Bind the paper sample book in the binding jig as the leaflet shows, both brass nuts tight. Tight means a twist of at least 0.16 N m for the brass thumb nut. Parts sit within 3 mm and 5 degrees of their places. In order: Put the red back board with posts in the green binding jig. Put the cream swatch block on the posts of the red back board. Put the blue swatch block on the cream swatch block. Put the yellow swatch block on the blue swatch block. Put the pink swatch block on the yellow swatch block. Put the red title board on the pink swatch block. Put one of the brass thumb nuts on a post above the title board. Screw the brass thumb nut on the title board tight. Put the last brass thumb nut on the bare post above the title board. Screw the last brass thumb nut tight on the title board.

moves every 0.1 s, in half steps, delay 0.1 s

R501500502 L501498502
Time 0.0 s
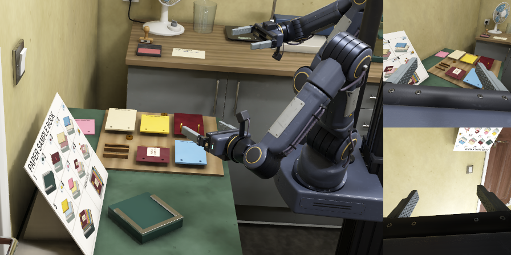C526 R557648729412507453547509412110e650599708 L524670603442507581581510557110e601605579

B502502505
B507507517
B514513534
B519518548
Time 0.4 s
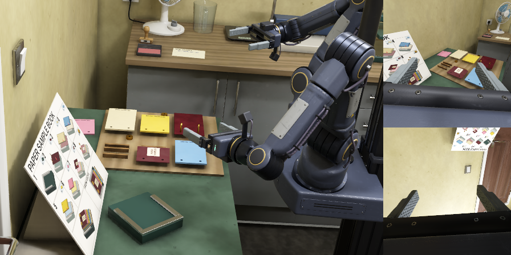C526 R554648725414507450550509414110e648599707 L524669598439507579579510560110e602605577

B523523559
B526526565
B525525565
B524524563
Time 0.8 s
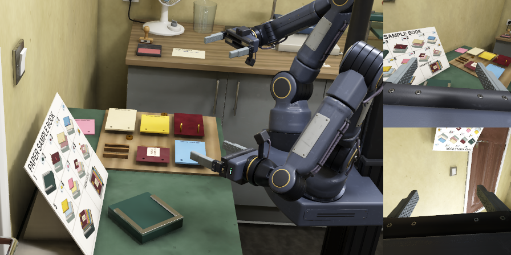C526 R533648699424507435565509425110e631599700 L528670569426507567567510574110e608605564

B521521555
B517516542
B511510526
hold
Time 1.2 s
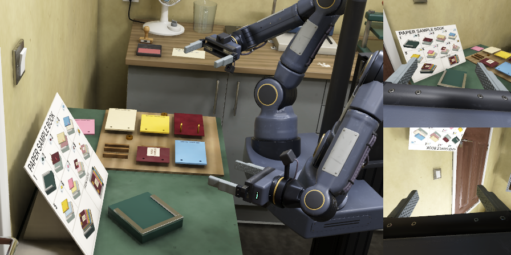C526 R521648675434507425576509435110e616599690 L535670546417507555555509583110e616605552

hold
hold
L500500500
hold
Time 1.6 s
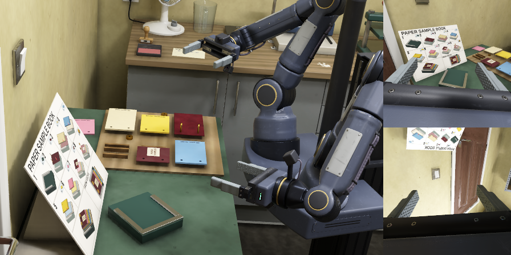C526 R521648675435507424576509435110e615599689 L536669545416507554555510583110e617605551

hold
hold
R498514511512502497500 L510498489500494500500
R495532522527502495500 L519498474500490500500
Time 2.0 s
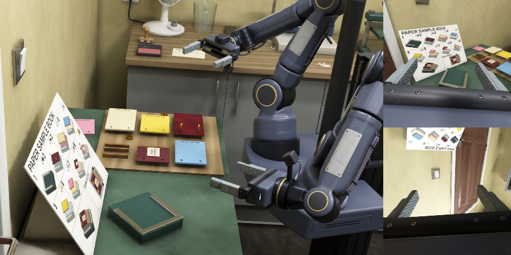C526 R521649676435511425576510435110e615599688 L536669544415507553553510584110e617605551

R495548529541504490500 L523500469500490500500
R492560536554504487500 L519500474500490500500
R492568540558504487500 L512498485
R494572544560502486500
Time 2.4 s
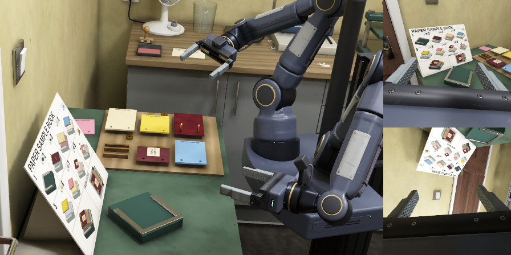C526 R519660682435538434576525439110e615599685 L540670539412507547548509587110e618604552

R498574542560500483500e485498469
R500574540559498482500e479496471
R501574539555496479500e474494478
R501572539554494477500e468492483
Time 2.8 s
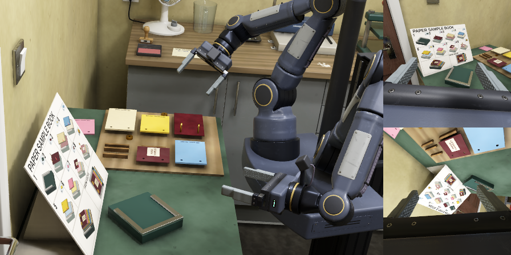C526 R519677691443570458580539455110e611598680 L540669538412507547548509587110e618604552

R502572541555492475500e458490482
R505570542554492473500e447490479
R506568543553490471500e434490478
R504566545550488471490e418492471
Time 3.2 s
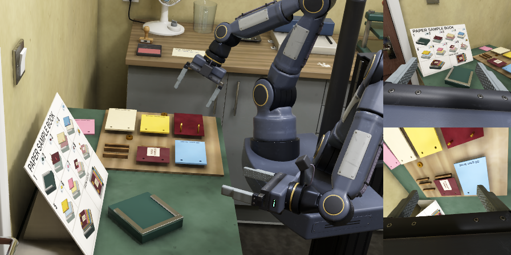C526 R519692699461591489590536476110e602596676 L540669539412507547548509587110e618604552

R503564543548488467500
R503562543549488465478
R503562543546486464500
R504566540541488464500
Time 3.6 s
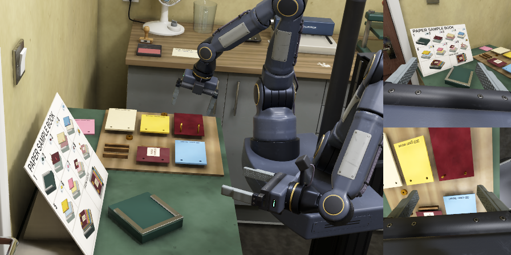C526 R520706709485596522598517495106e581596668 L540669539412507547548509587110e618604552

R504560528529492475500
R504548514515494486500
R504526507504498495500
R504508502
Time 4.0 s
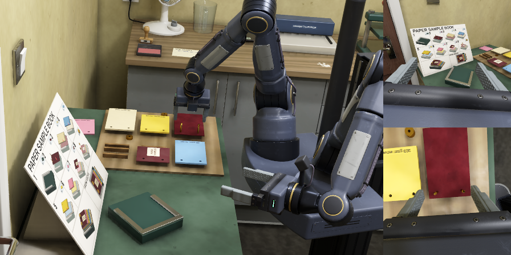C526 R520718714499592539600500503088e559605656 L540670538412507547548509587110e618604552

hold
hold
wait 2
R502498503 L502498503
hold
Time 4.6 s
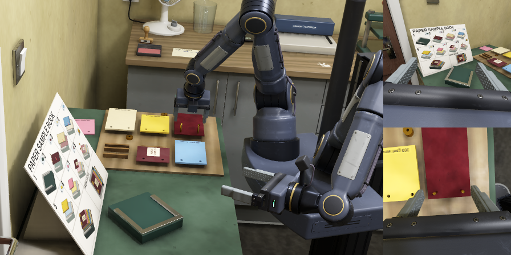C526 R520719714499592539600500502088e557605656 L540670538412507547548509587110e618604552

hold
L502498503
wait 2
R503476505
R506454506
